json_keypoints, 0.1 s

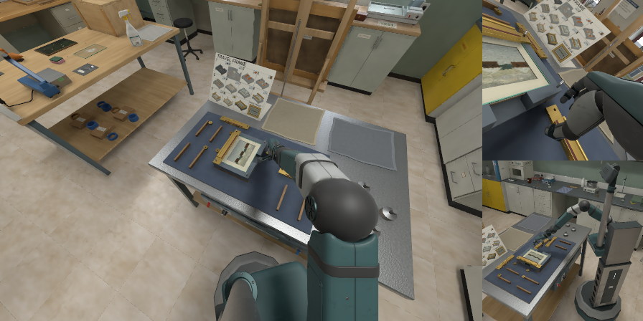R 209 676 75, 2 17 -99, 27 95 17, 32, tips 15 14 125, 15 79 125, 6 44 74. Base. Head 77 58. Camera -44 240 768, 12 52 -85, 97 -23 0
{"arm": {"points": [206.8, 655.2, 193.7, 201.7, 650.9, 71.1, 215.6, 700.2, 79.8], "thumb": [15.1, 14.3, 124.7], "index": [15.4, 78.8, 125.4], "middle": [6.2, 43.6, 74.2]}, "base": [0.0, 0.0, 0.000], "head": [1.343, 1.012]}

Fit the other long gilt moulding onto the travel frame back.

{"arm": {"points": [270.4, 631.7, 182.3, 243.3, 632.3, 62.6, 270.2, 676.2, 67.9], "thumb": [15.7, 14.4, 124.7], "index": [15.4, 79.0, 125.4], "middle": [6.2, 43.6, 74.3]}, "base": [0.0, 0.0, 0.001], "head": [1.342, 1.012]}
